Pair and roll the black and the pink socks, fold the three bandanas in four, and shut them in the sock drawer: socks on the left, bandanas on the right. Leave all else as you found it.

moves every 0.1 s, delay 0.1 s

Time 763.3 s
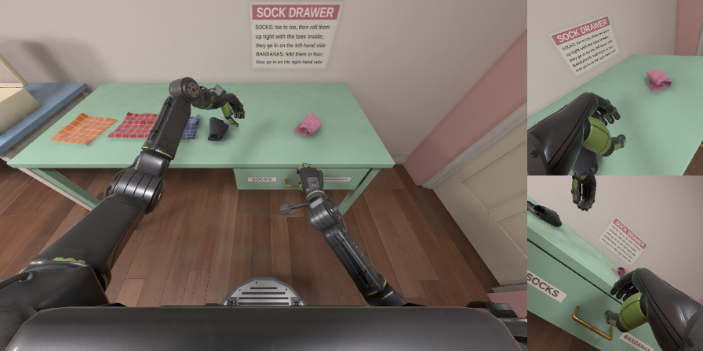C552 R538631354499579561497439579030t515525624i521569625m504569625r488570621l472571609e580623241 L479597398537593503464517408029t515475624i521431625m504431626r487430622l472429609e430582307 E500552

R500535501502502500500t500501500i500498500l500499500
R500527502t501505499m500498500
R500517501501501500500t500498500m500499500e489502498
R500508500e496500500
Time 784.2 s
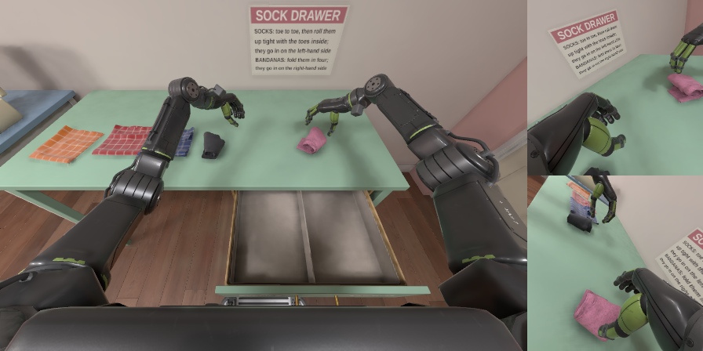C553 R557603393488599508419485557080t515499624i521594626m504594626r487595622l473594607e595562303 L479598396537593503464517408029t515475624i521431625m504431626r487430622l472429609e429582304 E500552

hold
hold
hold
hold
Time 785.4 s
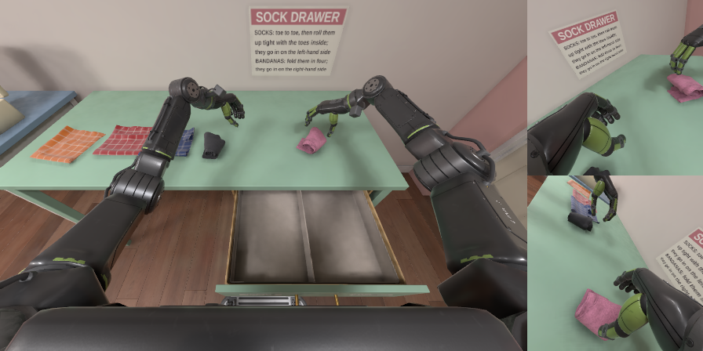C552 R557604395489599507419487557081t515499624i521594626m504594626r487595622l473595607e593562305 L479597397537593503464517408029t515475624i521431625m504431626r487430622l472429609e430582306 E500552

R497523499497500495500i500501500
R498523499498500495500m500500499r500500499
R499523499i500499500m500499500r500499500
R499523498
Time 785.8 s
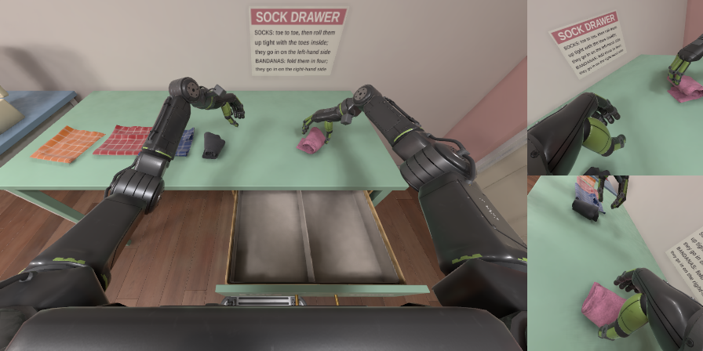C552 R557613395494600503419493558083t515498624i521596626m504596626r487597622l473597606e588565307 L479597397537593503464517408029t515475624i521431625m504431626r487430622l472429609e430582306 E500552

R500517498
R499510498
R499504498
hold
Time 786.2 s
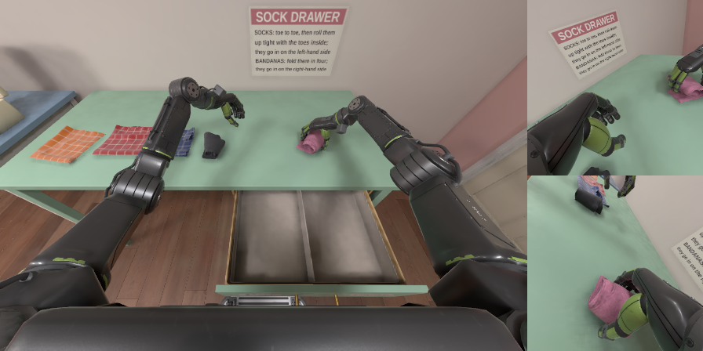C552 R557623395496600503419495558082t515498624i521595626m504595626r487596622l473597606e585568307 L479597397537593503464517408029t515475624i521431625m504431626r487430622l472429609e430582306 E500552

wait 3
R500498498
hold
hold
Rt500501500r500499500l500498501
R499498498t500506501i500498500m500499500
Rt500505500i500496500m500496500r500496500l500497501
R498498499t500510501i500495501m500497500l500497501
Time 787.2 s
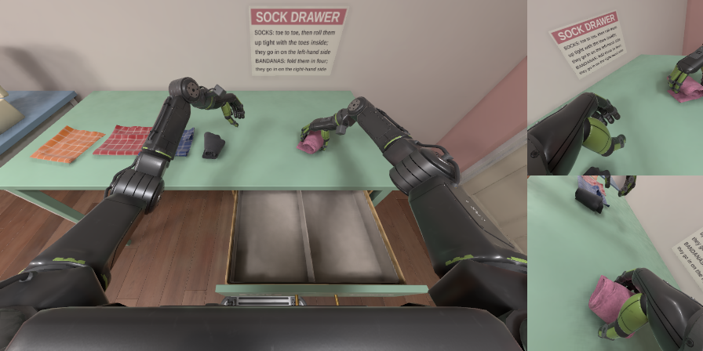C552 R557623395496600503419495558081t515499625i521595626m504595626r487595622l473596607e585568307 L479597397537593503464517408029t515475624i521431625m504431626r487430622l472429609e430582306 E500552

R498498500t500501500i500497500m500496500r500496500l500497501
R497498500i500501500m500500499r500495500l500496502
R497498499t501510500i500495500m500497500
R497498499500499500500t501526498i499487500m500494500
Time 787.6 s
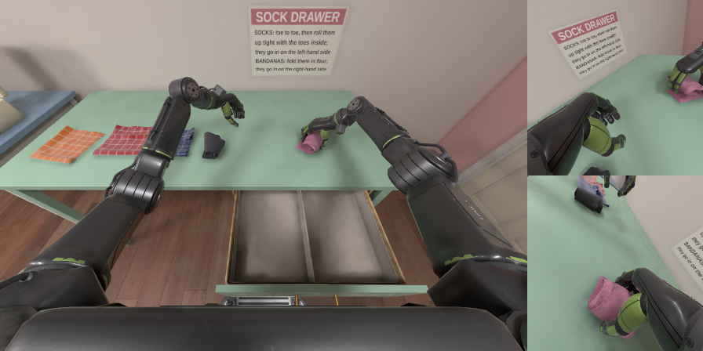C552 R556623395496600503419495558072t515504625i521590626m504591625r487590622l473592608e584568308 L479597397537593503464517408029t515475624i521431625m504431626r487430622l472429609e430582306 E500552

R497498499t502534495i499482499m500491499r500498500
R497498499t502530492i500481497m500487498r500493500l500493500
R498499500t502520493i500483497m500484498r500485500l500485500
R498499500t500504499i500490499m500487500r500484500l499484500
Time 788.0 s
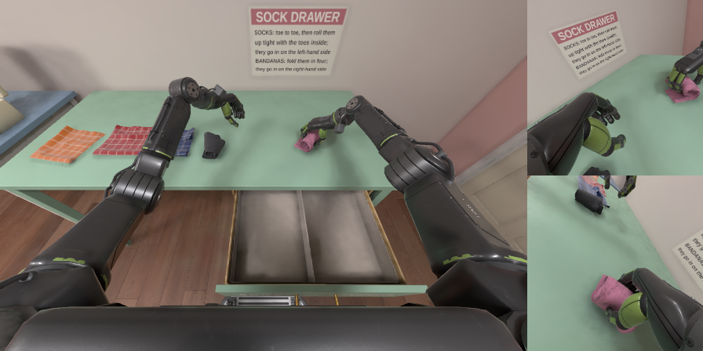C552 R555623396496600503418495557028t516535621i520574625m504582624r487586622l473588609e582567309 L479597397537593503464517408029t515475624i521431625m504431626r487430622l472429609e430582306 E500552

R497498499t499498502i500495500r500488500l499491500
Rt499493503i500499500m500499501r500496500
R498498499t499490503i500502501m500502501r500501500l500501500
R498498499t499487502i500505501m500503501r500503500l500503500
